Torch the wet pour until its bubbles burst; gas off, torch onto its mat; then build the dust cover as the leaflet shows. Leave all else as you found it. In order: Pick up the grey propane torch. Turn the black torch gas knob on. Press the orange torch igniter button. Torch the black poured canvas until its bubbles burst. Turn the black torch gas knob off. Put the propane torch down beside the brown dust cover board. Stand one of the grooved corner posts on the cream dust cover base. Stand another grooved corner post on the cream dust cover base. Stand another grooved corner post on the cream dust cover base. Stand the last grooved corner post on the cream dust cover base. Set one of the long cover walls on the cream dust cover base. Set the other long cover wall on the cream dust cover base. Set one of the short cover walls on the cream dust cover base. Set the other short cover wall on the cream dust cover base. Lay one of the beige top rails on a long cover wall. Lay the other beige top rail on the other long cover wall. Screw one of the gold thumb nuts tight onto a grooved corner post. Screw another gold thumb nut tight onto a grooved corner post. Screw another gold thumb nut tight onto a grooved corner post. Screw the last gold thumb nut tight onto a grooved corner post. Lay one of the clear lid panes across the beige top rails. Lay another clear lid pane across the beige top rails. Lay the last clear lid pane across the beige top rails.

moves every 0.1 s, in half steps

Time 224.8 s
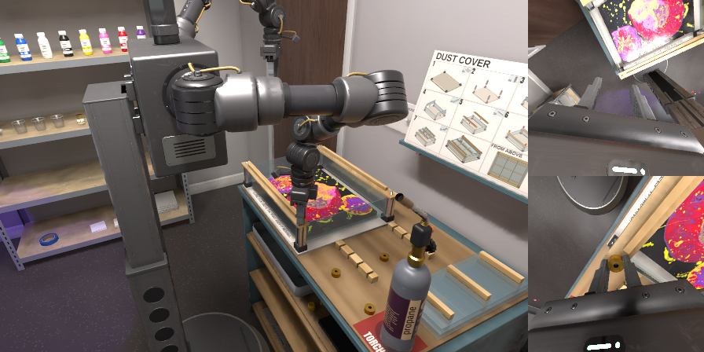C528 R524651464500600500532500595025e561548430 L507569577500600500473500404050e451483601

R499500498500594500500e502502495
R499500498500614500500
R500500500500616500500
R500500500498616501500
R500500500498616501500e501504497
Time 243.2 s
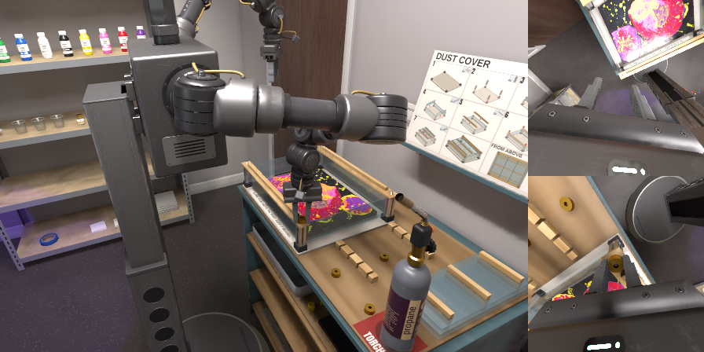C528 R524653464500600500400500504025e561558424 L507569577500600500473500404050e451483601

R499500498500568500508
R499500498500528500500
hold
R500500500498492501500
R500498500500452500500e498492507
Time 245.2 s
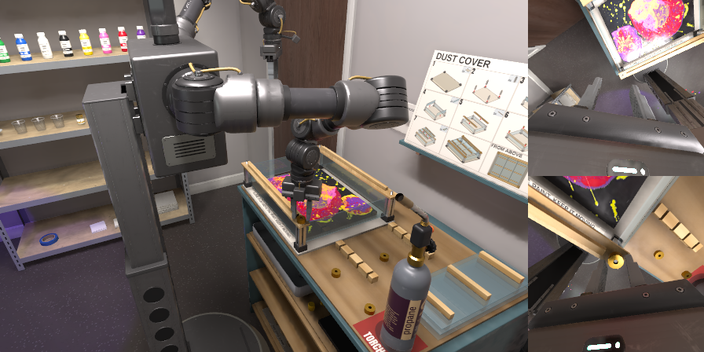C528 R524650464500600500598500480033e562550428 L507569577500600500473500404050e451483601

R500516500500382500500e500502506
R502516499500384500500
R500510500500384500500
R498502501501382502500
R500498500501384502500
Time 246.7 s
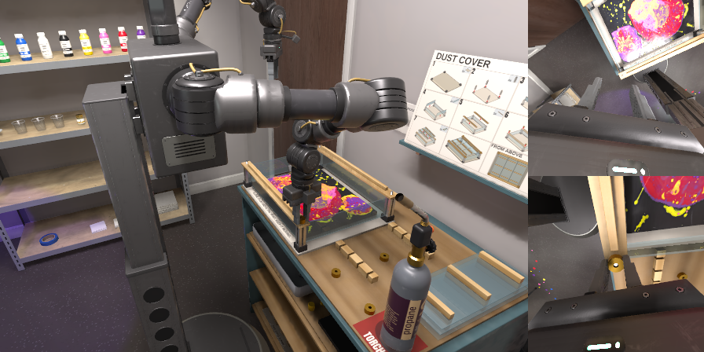C528 R524653464499600500591501542025e562551428 L507569577500600500473500404050e451483601

R500500500499618498500
R500500500499618498500e501506497
R500500500499618498500
R500500500499618498500
R502500499500616500500e500506494
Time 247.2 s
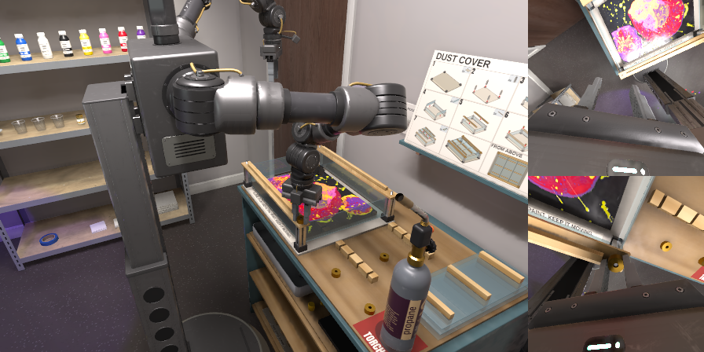C528 R524653464500600500580500440025e562553427 L507569577500600500473500404050e451483601

R502500499500616500500
R502500499499618498500
R499500498499618498500
R499500498497616499500e502504499
R501500497498616501500
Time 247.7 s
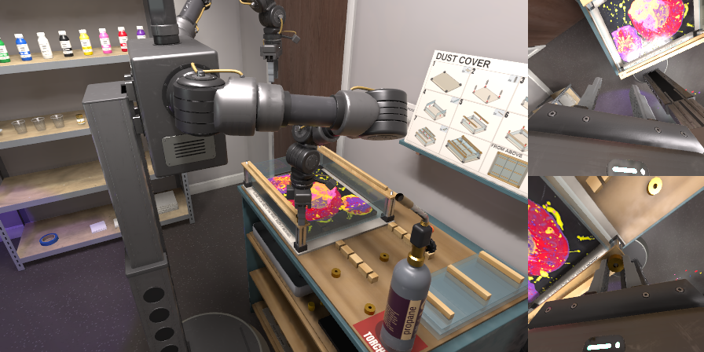C528 R524653464500600500487500401025e562555425 L507569577500600500473500404050e451483601

R501500497498616501500
R499500498498616501500e500502500
R499500498497616499500
R499500498497616499500
R499500498498616501500
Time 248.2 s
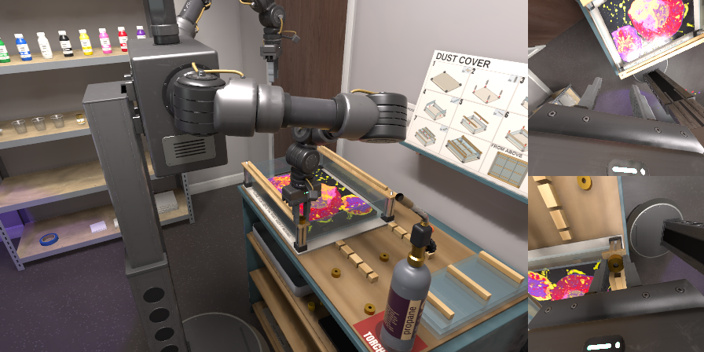C528 R524653464500600500407500463025e561557424 L507569577500600500473500404050e451483601

R499500498498618501500
R499500498498610501510e501504497
R499500498500570500508
hold
hold
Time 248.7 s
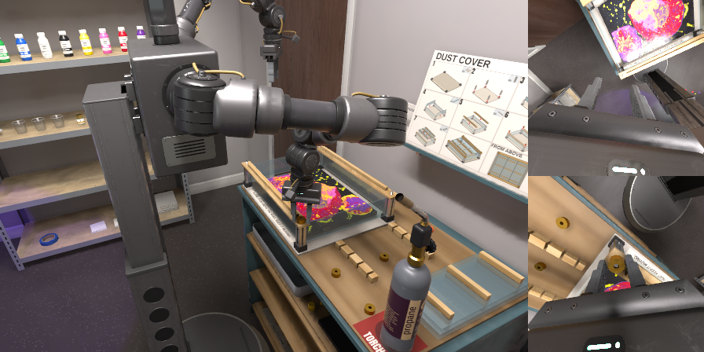C528 R524653464500600500403500525033e561559423 L507569577500600500473500404050e451483601

hold
hold
R500500500500452500500
R500498500500404500500
R500492500500382500500e502482506
R500486500500380500500e503476508
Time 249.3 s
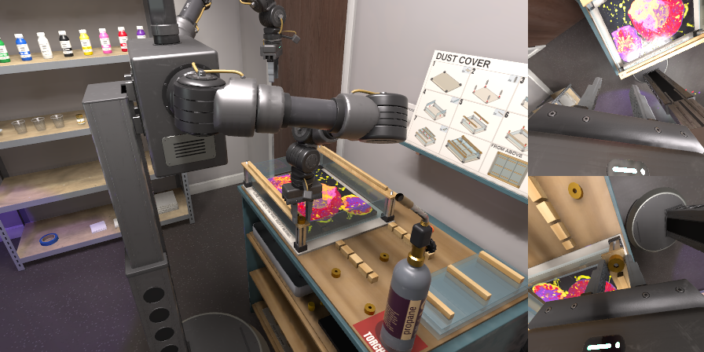C528 R524652464500600500408500460033e561557424 L507569577500600500473500404050e451483601

R500484500500380500500e503474508
R500484500500380500500
R500490500500380500500
R500496500500380500500
R500500500500380500500
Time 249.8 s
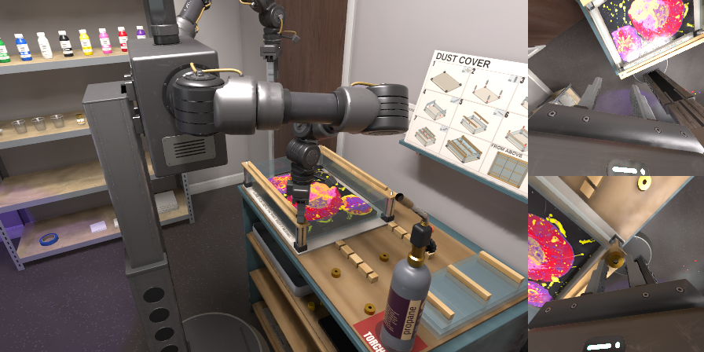C528 R524649464500600500493500400033e562553425 L507569577500600500473500404050e451483601

R500500500500382500500e500490506
R499500498500380500500
R500498500500380500500
R498500501500382500500
R500502500500380500500e499492509
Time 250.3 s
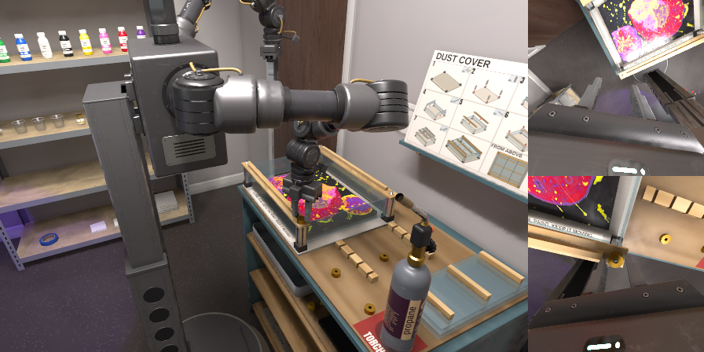C528 R524649464500600500585500447033e562551426 L507569577500600500473500404050e451483601

R500508500500380500500
R500512500500380500500
R500516500501380502500
R500516500501380502500e499504503
R499510498500382500500
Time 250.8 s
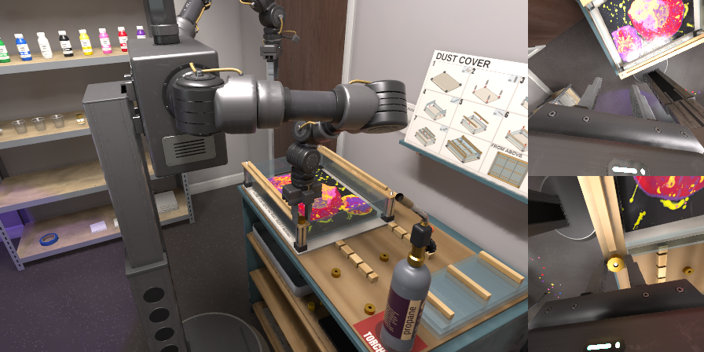C528 R524653464500600500586500551033e562552427 L507569577500600500473500404050e451483601

R500502500502388499483
R500500500500428500500
R500500500500472500500
hold
R499500498500508500500
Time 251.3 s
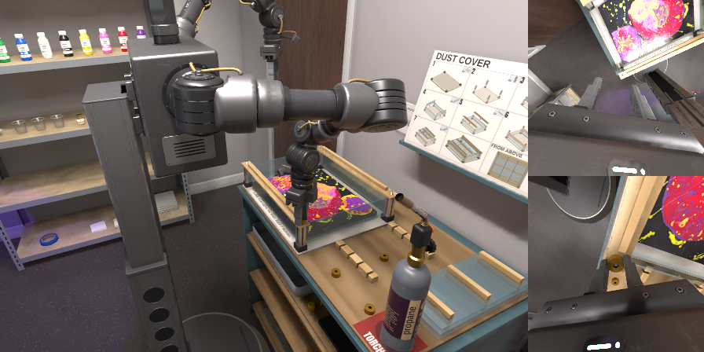C528 R524653464500600500557500582027e562551428 L507569577500600500473500404050e451483601

R499500498500548500500
R500500500500588500500
R500500500500610500500e498504501
R500500500500614500500
R500500500500614500500
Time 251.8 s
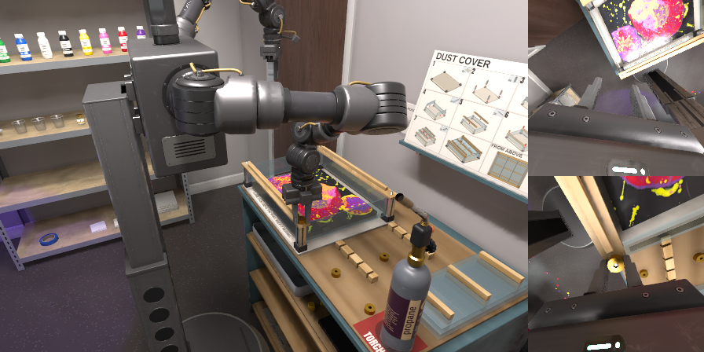C528 R524653464500600500599500512026e562553427 L507569577500600500473500404050e451483601

R500500500500616500500
R500500500500614500500
R500500500500616500500e499504498
R500500500500616500500
R500500500500612500500
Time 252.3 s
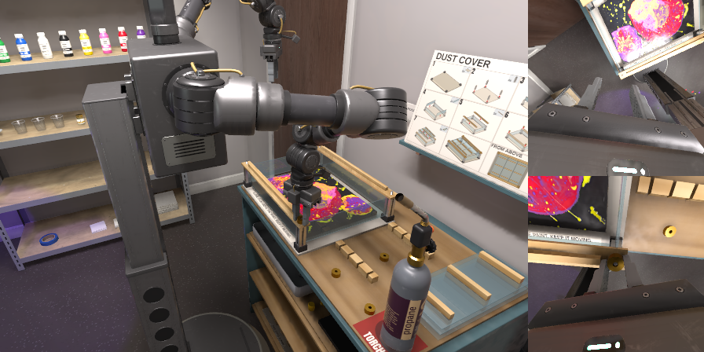C528 R524653464500600500560500420026e562555425 L507569577500600500473500404050e451483601

R503500501499586498500
R502500499500558500500
R502500499500546500500
R502500499500544500500
R501500497500544500500e499498503
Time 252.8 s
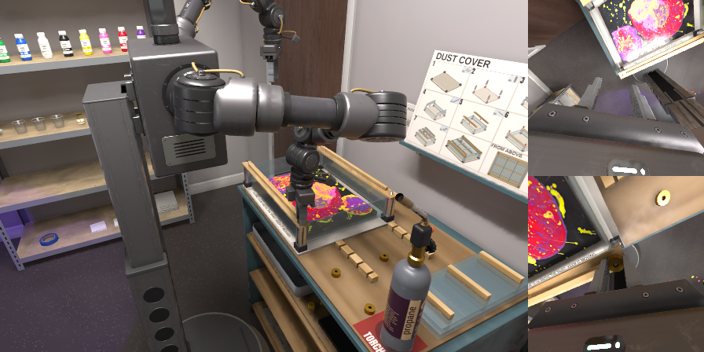C528 R524653464500600500515500401025e561557425 L507569577500600500473500404050e451483601

R501500497500544500500
R501500497500544500500
R502500499500544500500
R501500497500544500500
R501500497500544500500
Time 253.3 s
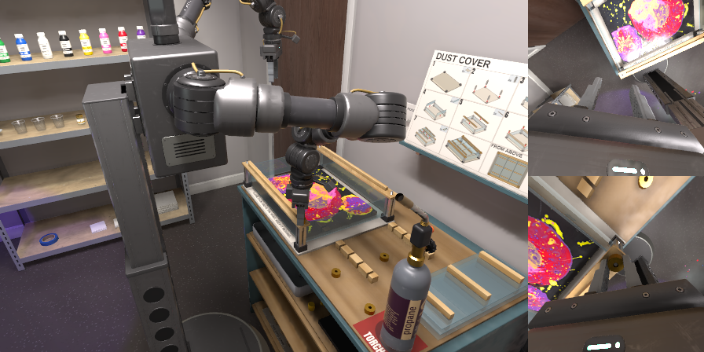C528 R524653464500600500478500402025e561557425 L507569577500600500473500404050e451483601

R501500497500544500500
R501500497500546500500
R501500497500546500500
R499500498500546500500
R499500498500544500500e502496499
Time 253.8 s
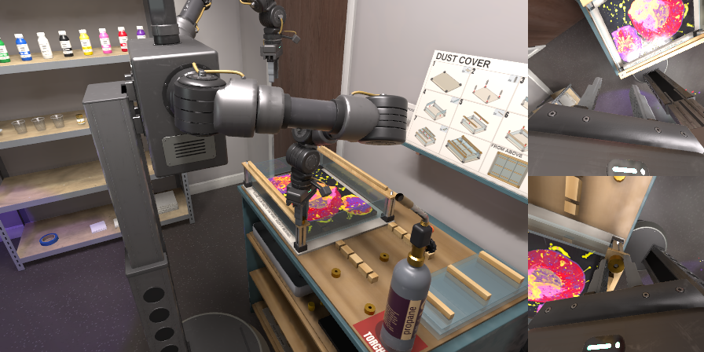C528 R524653464500600500443500418027e561558424 L507569577500600500473500404050e451483601

R500500500500544500500
R500500500500544500500
R498500501500542500500
R500500500500542500500
R500500500500540500500
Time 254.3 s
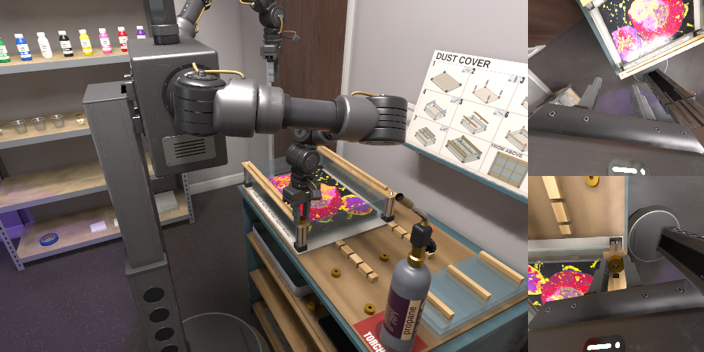C528 R524653464500600500416500446025e561558424 L507569577500600500473500404050e451483601

R500500500500540500500
R500500500500544500500
R500500500500546500500
R500500500500546500500
R500500500500546500500
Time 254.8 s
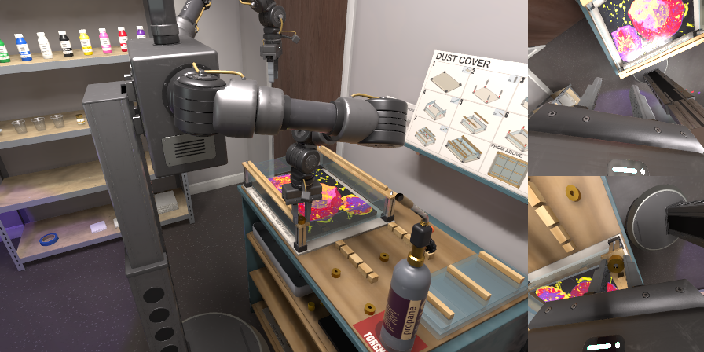C528 R524653464500600500402500479027e561559423 L507569577500600500473500404050e451483601

R500500500500544500500
R500500500500544500500e500500500
R500500500500544500500
R500500500500542500500
R500500500500538500500
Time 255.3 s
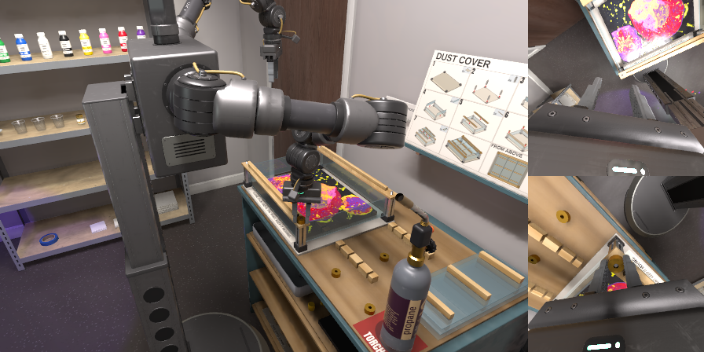C528 R524653464500600500402500518025e561560423 L507569577500600500473500404050e451483601

R500500500500524500500
R500500500500510500500
hold
hold
R500500500500502500510
hold
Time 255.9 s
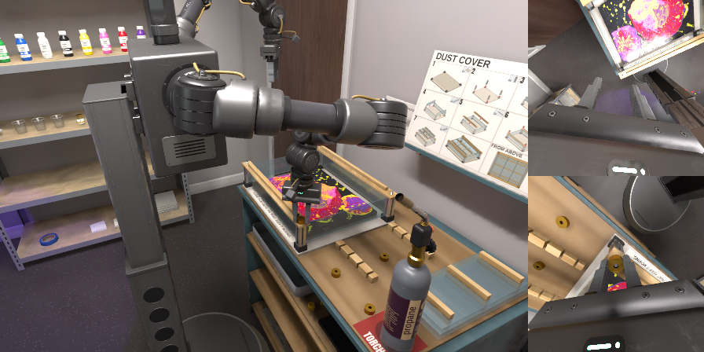C528 R524653464500600500403500524025e561560423 L507569577500600500473500404050e451483601

hold
hold
R499500498500502500500
hold
hold
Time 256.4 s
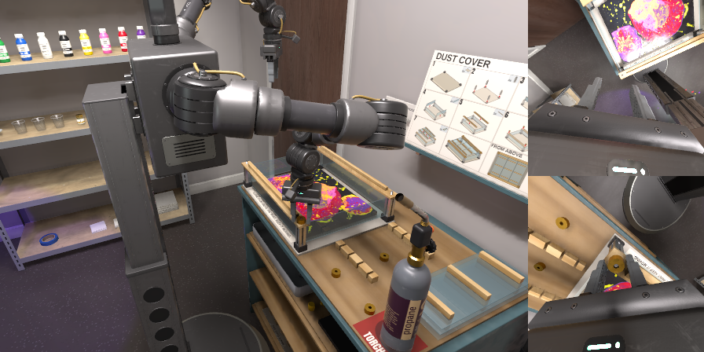C528 R524653464500600500403500525035e561560423 L507569577500600500473500404050e451483601

R500496500
R500486500e504474507
R497470499500498500500e505454515
R502458499500490500511e506440513
R510452499500478500500
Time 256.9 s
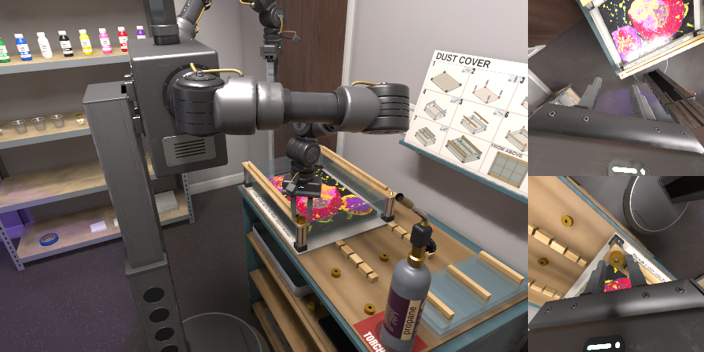C528 R524646464500600500402500520035e562552425 L507569577500600500473500404050e451484601

R524460496500464500500
R538478493500448500500
R550494491500438500500
R557504489500434500500
R557510489500432500500
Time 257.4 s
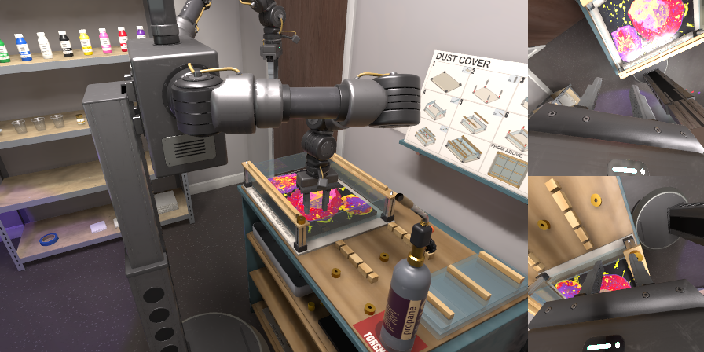C528 R536643462500600500405500470046e563546417 L507569577500600500473500404050e451483601

R556512490500430500500e502492468 Le500500500
R556510490500430500500e500490475 Le502500499
R558510491500430500500e500492477 Le502500499
R557510489500430500500e500494481 Le500500500
R557510489500430500500e501492483 Le498500501
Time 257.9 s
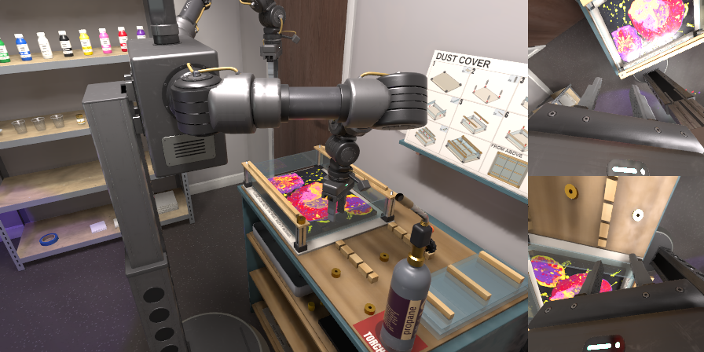C528 R551645459499600499441499419046e563544410 L507569577500600500473500404050e451483601

R557510489502430499500e499494485
R558510491502430499500e501494489
R556510490500430500500e499494498
R557510489499428498500e501490502
R558510491501430497500e501502496
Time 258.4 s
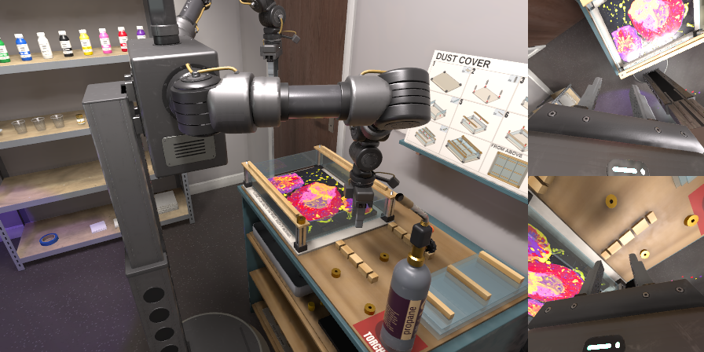C528 R566648456500600500502500400046e563542408 L507569577500600500473500404050e451483601

R558510491502430499500e500512494 Le502500499
R553512488500430500500
R552514491500430500500
R548520492500430500500e499514511
R538528493500430500500e498524507
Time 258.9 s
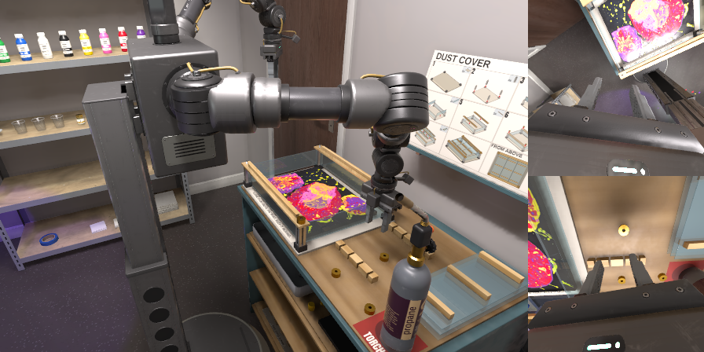C528 R580653454499600500561500421046e563544409 L507569577500600500473500404050e451483601

R532538493500430500500e496530508
R528542495502430499500e499536511
R524542496501432497500e496534508
R520544495499434498500e496538512
R518536496500442500500
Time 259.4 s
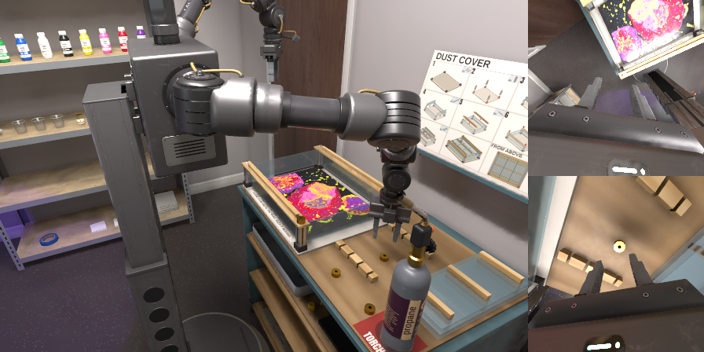C528 R587664453500600500595500470046e563553412 L507569577500600500473500404050e451483601

R514530497500454500500
R510518499502470499500e497514503
R504510499500484500500e497516497
Re499512498
R500502500500498500500
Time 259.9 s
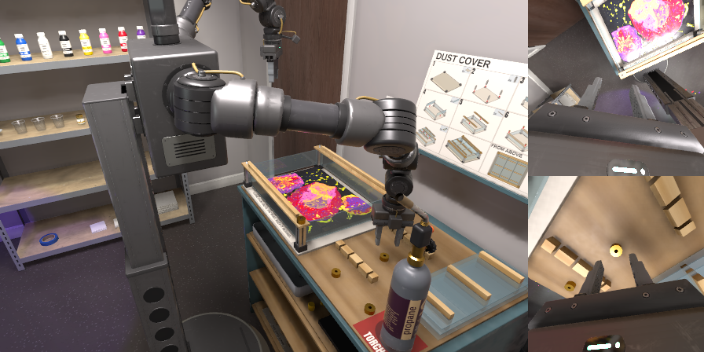C528 R589667452499600500599501490046e562558414 L507569577500600500473500404050e451484601

hold
hold
hold
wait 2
R499506498
R499516498
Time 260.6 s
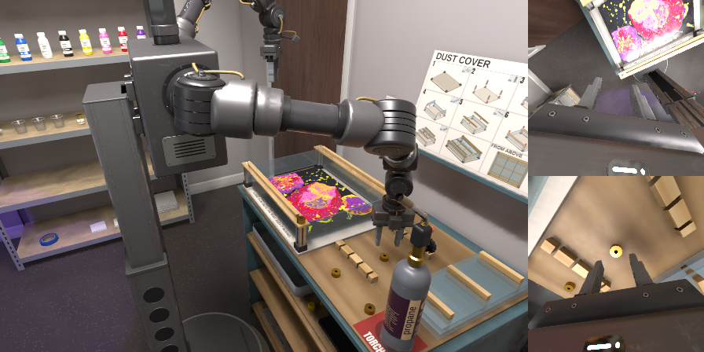C528 R589668452499600500599501490046e562558414 L507569577500600500473500404050e451483601

R500538500
R500554500
R498558501
R500548500
R500530500
